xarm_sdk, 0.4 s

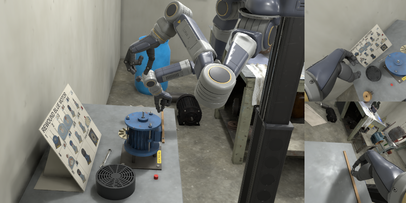R 343 -356 65, 0 0 -100, -69 -72 0, 0, tips 15 37 124, 16 58 125, 6 44 63, -10 42 56, -22 41 51. L 443 164 472, 2 1 -100, -98 17 -2, 26, tips 15 -27 124, 24 -67 125, 7 -67 125, -10 -40 66, -21 -39 59. Base. Camera 406 1308 898, -1 -90 -43, -100 -2 5
right.set_servo_cartesian([342.8, -355.6, 65.5, -179.9, -0.1, -43.8])
right.set_gripper_position(0)
right.move_thumb(15.1, 36.9, 124.1)
right.move_index(16.3, 58.1, 125.2)
right.move_middle(6.1, 44.5, 63.3)
right.move_ring(-9.7, 42.4, 56.2)
right.move_little(-21.6, 41.4, 51.5)
left.set_servo_cartesian([442.9, 163.9, 472.0, -178.9, 0.6, -99.9])
left.set_gripper_position(228)
left.move_thumb(15.4, -26.6, 124.0)
left.move_index(23.8, -67.2, 125.4)
left.move_middle(6.5, -67.5, 125.4)
left.move_ring(-9.7, -40.4, 65.7)
left.move_little(-21.1, -39.3, 59.3)
base.move(0.0, 0.0, 0.0)

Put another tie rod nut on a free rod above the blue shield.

right.set_servo_cartesian([377.7, -329.5, 120.8, -179.9, 0.0, -16.9])
right.move_thumb(16.1, 44.9, 121.3)
right.move_index(17.3, 49.0, 122.3)
right.move_middle(6.1, 45.4, 63.7)
right.move_ring(-10.7, 43.3, 55.9)
right.move_little(-21.0, 41.2, 51.5)
left.set_servo_cartesian([443.3, 164.1, 471.9, -178.8, 0.6, -100.0])
left.set_gripper_position(232)
left.move_index(23.9, -67.2, 124.9)
left.move_middle(6.6, -67.4, 125.3)
left.move_ring(-9.8, -40.4, 65.8)
left.move_little(-20.8, -39.3, 59.3)
base.move(-0.1, -0.1, 0.0)
